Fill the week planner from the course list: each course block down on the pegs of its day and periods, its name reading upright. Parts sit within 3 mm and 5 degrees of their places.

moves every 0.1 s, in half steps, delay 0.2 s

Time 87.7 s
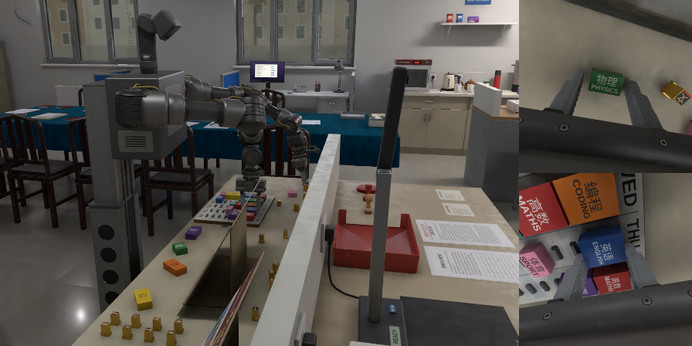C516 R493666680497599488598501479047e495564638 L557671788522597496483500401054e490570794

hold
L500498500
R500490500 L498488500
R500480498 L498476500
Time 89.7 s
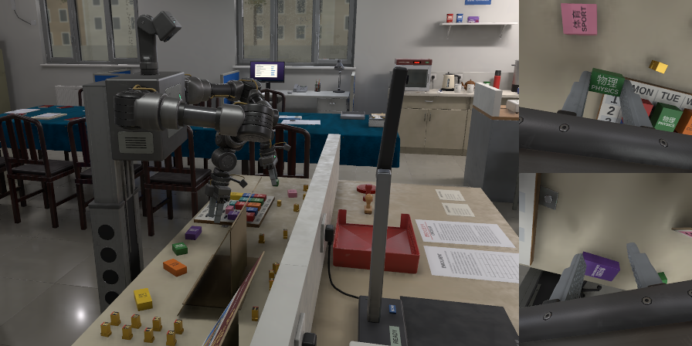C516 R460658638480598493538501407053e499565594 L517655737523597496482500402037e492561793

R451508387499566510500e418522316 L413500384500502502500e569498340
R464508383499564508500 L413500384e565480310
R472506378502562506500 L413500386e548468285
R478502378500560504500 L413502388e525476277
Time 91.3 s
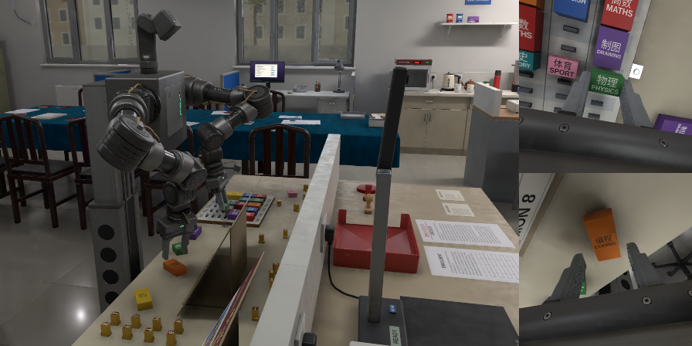C516 R438660573484597517426500432053e426562514 L469660674522597495479500402037e502561696

R496520504 L498510502
R498532504 L500520502
R500536502 L502526500
R500536502 L502526500
R500530500 L502522500
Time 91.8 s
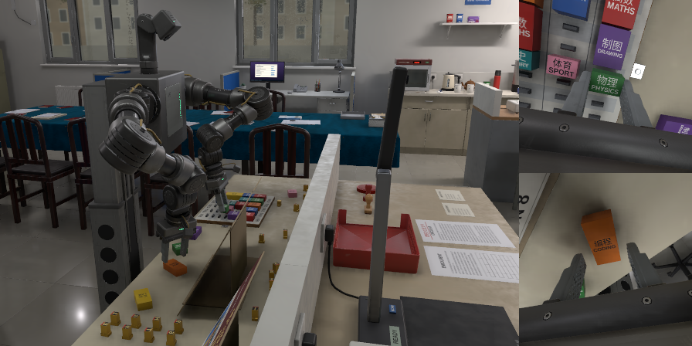C516 R437663574484597516427499432053e427563515 L468662674522597495479500402037e502563696

R500522500 L502518500
R500516500e498514502 L502516500
R500508500e492512499 L500510500
R500504500500500500474e492510499 L500506500500502500510
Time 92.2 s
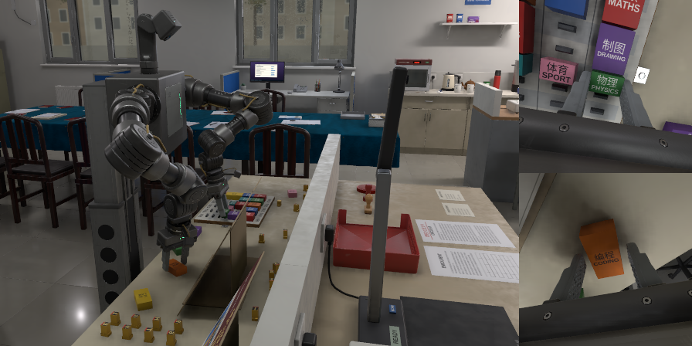C516 R438670574484597517427500432053e430566515 L469666674522597495479500402037e502568697

L500504500500502500509
hold
hold
hold
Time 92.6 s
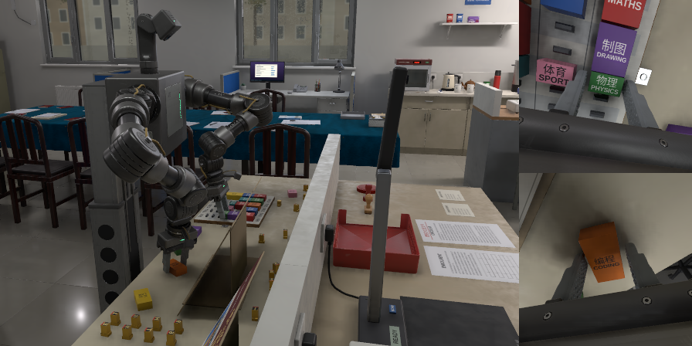C516 R438671574484597517427500432042e429568515 L469668674522597495478500402047e502569698

hold
R500498500 L500498500
R500490500 L500490500
R500476500 L500480502
R500454502 L498464502
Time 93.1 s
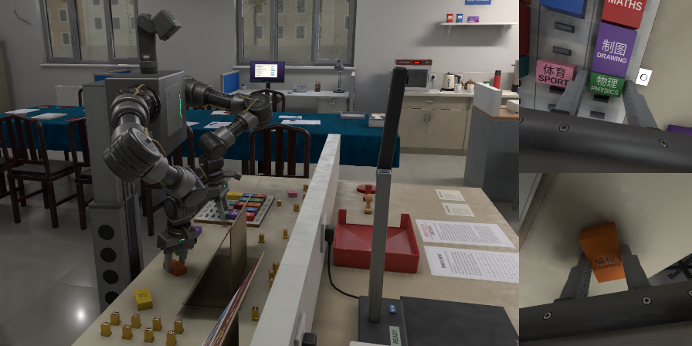C516 R438671574484597517427500432037e429568515 L469668674522597495478500402046e502569698

R502442504500498500500 L502452504502496500500
R507454520502496502500 L519454523502484504500
R517480543504490504500 L541464547501468508508
R535496578504484506500 L565478576499452512500
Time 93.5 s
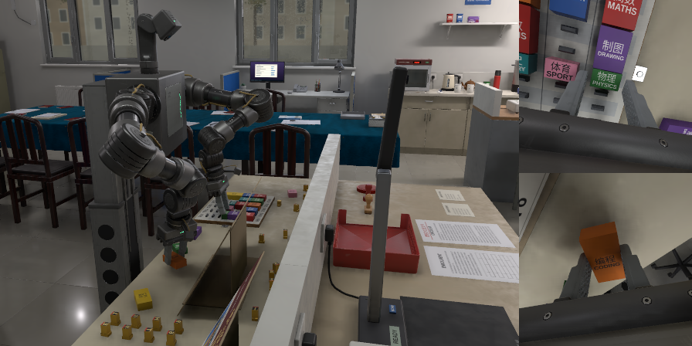C516 R438663574484597517427500432037e426565514 L469662674522597495479500402046e502563697

R545498609504478506500e656526564 L584488596499438516500e541468663
R545498631504476504500e676528594 L591496606497430518500e528472688
R541496643504474504500e676528622 L593498608495428518500
R530494646502474502500e665530645 L589498606493430518500
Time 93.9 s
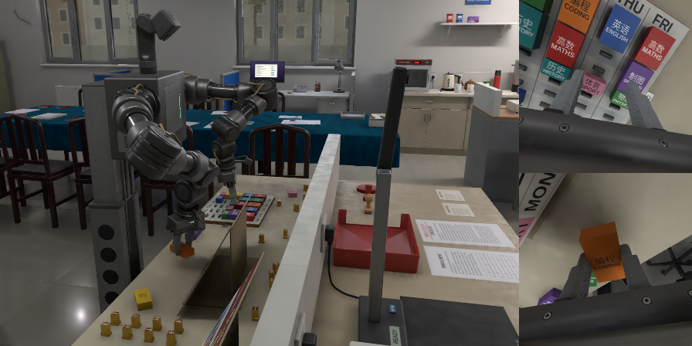C516 R443661587480596517434500425037e445568521 L480656686516599501508500400054e509556718

R522492648502474500500e647524668 L589498604491430515500
R516492647500476496500e629514677 L591498602489428513500
R514490649500476496500 L592498600489428513500
R512488649498476496500 L594500600487430511500
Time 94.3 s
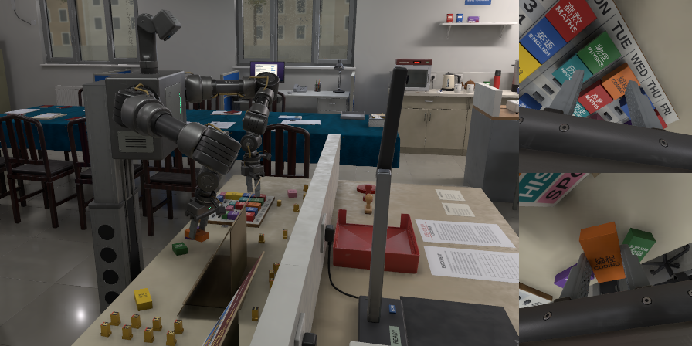C516 R450660615475596514448499415037e478573549 L498656707503600501554500416054e509553755

R510488647498476496500 L594500598485430509500
R512490647498478496500 L594502598484430507500
R513494643500478496500 L592504596484432505500
R512500629500480496500 L584510588486438503500e471516548
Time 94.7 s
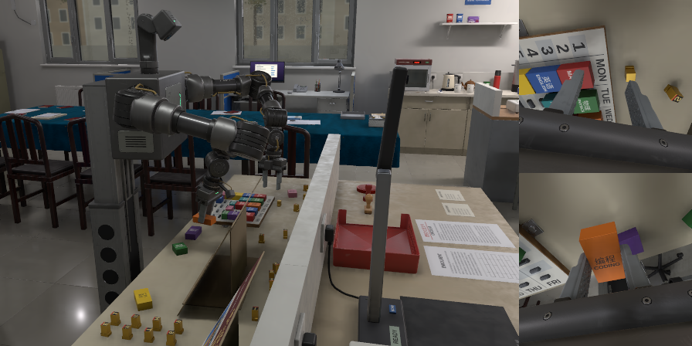C516 R453658644476597509463500407037e496574586 L517656727496600492587500451054e501553779

R509506609500482496500 L573514573488446501500
R505510578502488498500 L553516550490462499500
R503508550502492498500 L534514530494476498500
R503504522 L515510513498488498500
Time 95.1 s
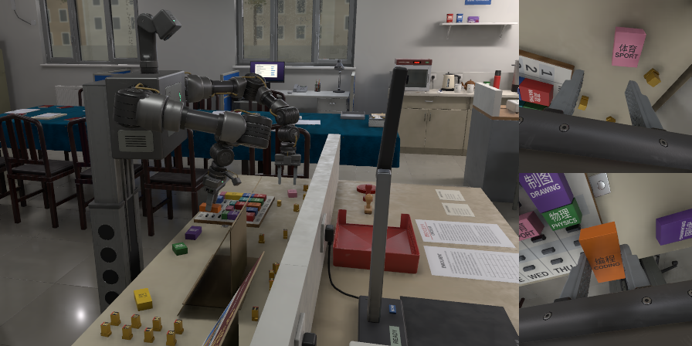C516 R456658670477597505476499403037e498573615 L534658744498598480600500492054e494557790

L506504504
hold
L500498500500500500500
hold
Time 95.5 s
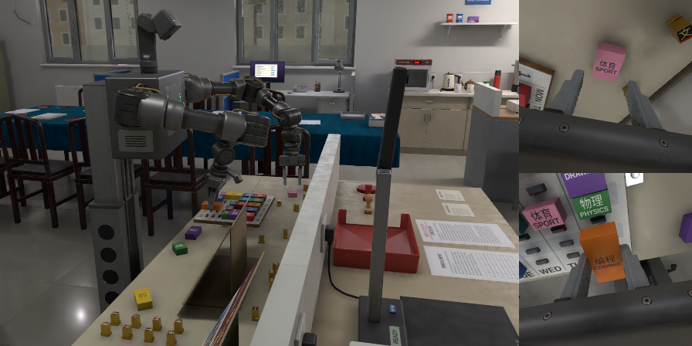C516 R456659676478597505479500402037e497574621 L539660748501597478600500504054e493559792

hold
R500508502 L500510498
R500516502 L500520498
R500524502 L500532498
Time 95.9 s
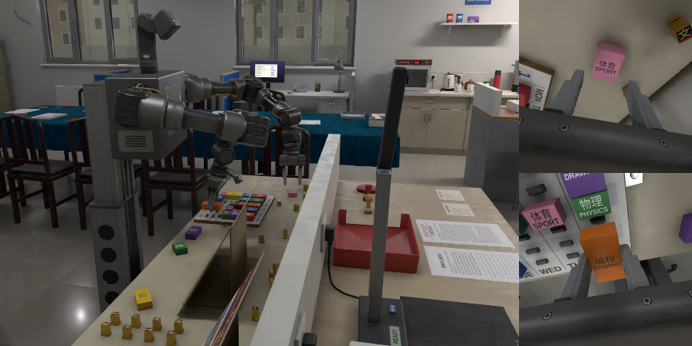C516 R456659676478597505479500402037e497574621 L539660748501597477600500504054e493559792

R502526500 L500536500
R502524500 L500536500
R502522498e498508502 L498532500
R502518498 L500522500
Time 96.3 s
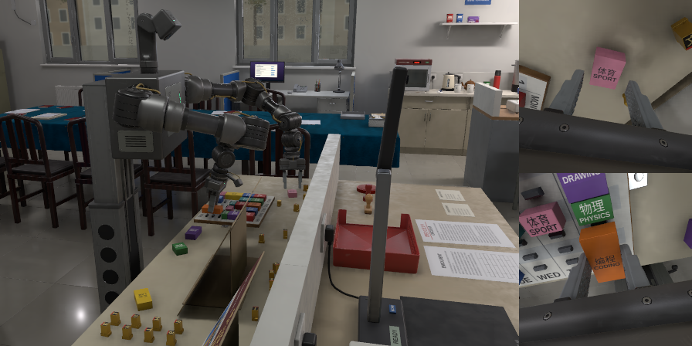C516 R456663677478597505479500402037e496577621 L539665748501597477600500504054e494563790

R502514500 L500516500
R500510500 L500508500
R500508500500500500510 L500504500500500500474
R498504500500500500509
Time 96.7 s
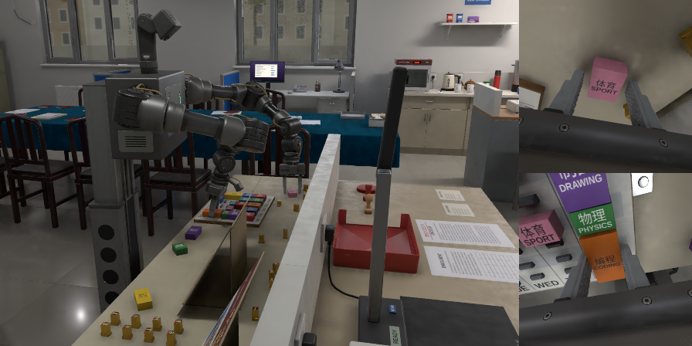C516 R457667677478597505479500402037e496579621 L539670748501597477600500504054e494566789

hold
hold
hold
hold
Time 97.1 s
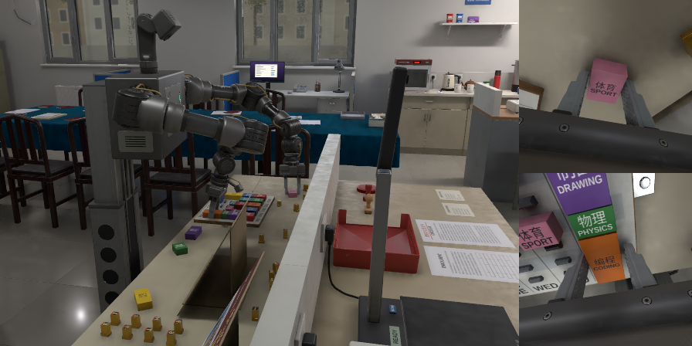C516 R457668677478597505479500402046e496580621 L539671748501597477600500504038e494566789

R500498500 L498498500
R500490500 L498490500
R500480498 L500476500
R500464498 L500454500
R500454496 L496438496500502500500e495458514
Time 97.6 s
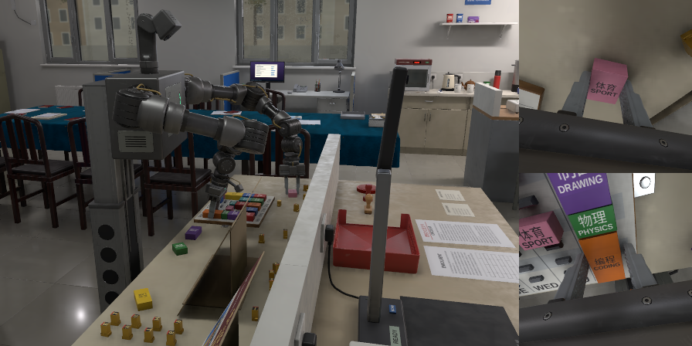C516 R457667677477597505479500402046e496579621 L539671748501597477600500504037e494566789

R499462478500504500500 L483440489500512500500e493456514
R497480452500508500508 L463456478500524500500e497464510
R497492418500516500500 L440470466500538502500
R497494390500522500500 L425478455500548502500
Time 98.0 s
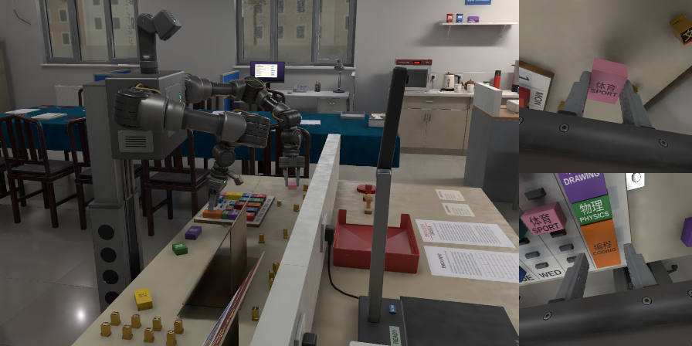C516 R457660675478597505479500402046e497574620 L538660748501597477600499501037e493559792

R497500367498526498500 L415486450500556500500
R495502359498526498500 L411492446500558500500
R495506357498526498500 L409498448500558500500
R495506357498528500500e457496333 L409500450500558502500e520492475
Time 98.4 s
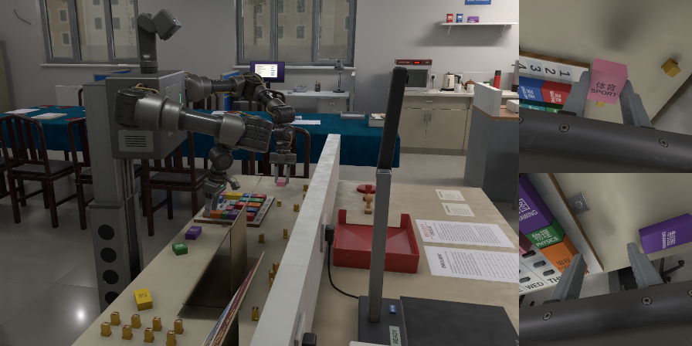C516 R456659656479598508466500406054e498574599 L524656740494597478596499471037e492555793

R495508355498528500500e437492330 L409500450500560502500
R497506358498528498500e417488328 L411498448500560500500
R495506357498528496500e395482329 L411500448500558500500
R493504357496530496500 L411500450500558500500
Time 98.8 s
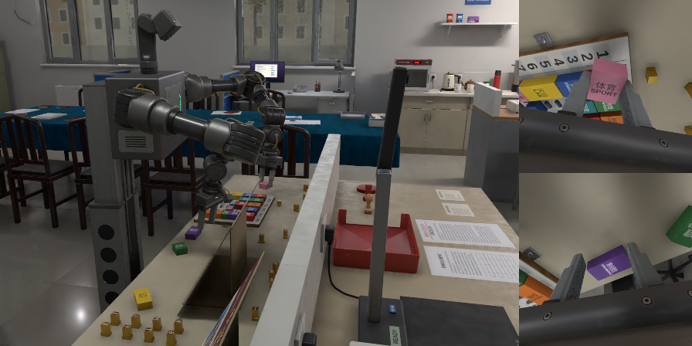C516 R455660628482598511448500414054e490574567 L506656730486597483577500436037e495553789

R491500357494532496500 L411500452500558502500
R489496355492532495500 L409500452500560502500
R485494357492532493500 L411500450500560500500
R483490357491534491500 L413502452500558500500
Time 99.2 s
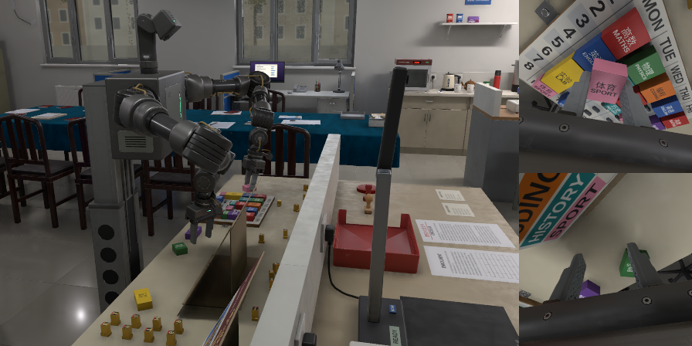C516 R454661600487598512432500426054e466569535 L489656720480598490545500411037e501554779

R479488356487536491500 L417506454500554500500
R479488360487534491500 L425510457500550500500e527522392
R480488376486530493500 L436512464500544500500e521522399
R485490397488526495500 L450514473500534502500e511520417
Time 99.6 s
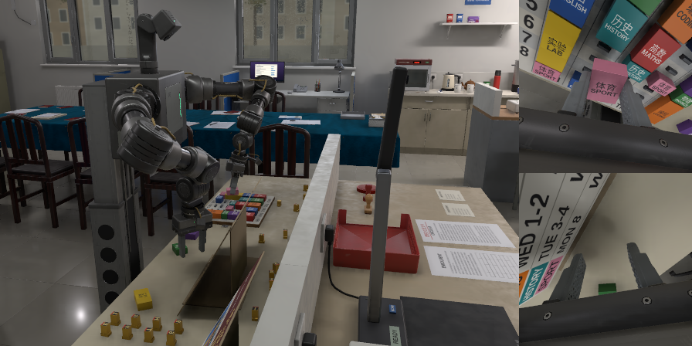C516 R451659571494599508417500444054e432563516 L471656711478598498507500400037e508558761

R489494427490518497500 L467514482500524502500e504520442
R493496453494512498500 L481512489500514500500e500520462
R498496476496506498500 L490508495e501510482
L496502500500502500500e500504494
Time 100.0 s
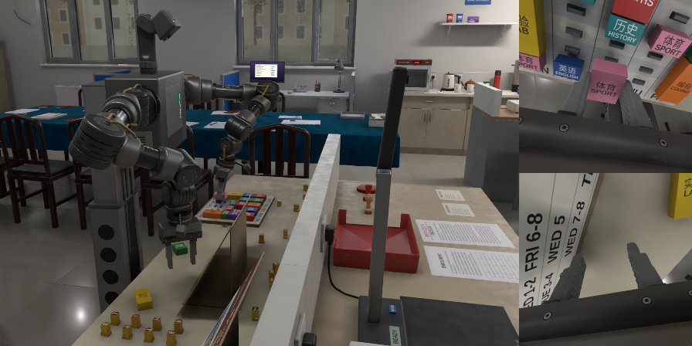C516 R447657550499600502409500460054e410559512 L461659705478597504482500402037e511562744

hold
hold
hold
L500506502
